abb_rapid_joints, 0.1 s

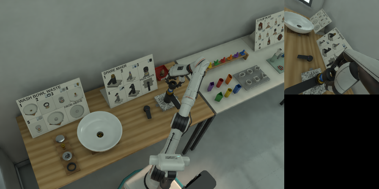R joints 60 33 47 -5 123 -129, 475 -451 224, 1 -2 -100, 84 54 0, 31, tips 21 31 176, 20 101 178, 9 64 90, -15 60 80, -31 60 72. Torso joints 305. Base. Camera -216 595 1752, 40 -43 -81, -62 -78 11
MoveAbsJ [59.9,32.6,47.0,-5.0,122.8,-128.8], vmax, fine, tool0;
g_MoveTo 30.8;
Set_thumb [21.4,30.5,176.3];
Set_index [20.2,101.0,177.6];
Set_middle [9.0,64.2,89.5];
Set_ring [-14.6,60.1,79.8];
Set_little [-31.4,59.9,72.3];
Set_torso [305.0];
Set_base [0.0,0.0,0.0];

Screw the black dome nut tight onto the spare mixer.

MoveAbsJ [59.8,31.6,52.6,-2.8,118.8,-128.9], vmax, fine, tool0;
g_MoveTo 15.6;
Set_thumb [24.4,66.1,166.3];
Set_index [26.0,65.1,166.8];
Set_middle [9.0,63.6,89.9];
Set_ring [-14.5,59.7,80.0];
Set_little [-30.6,59.5,72.6];
Set_base [0.1,-0.3,0.0];
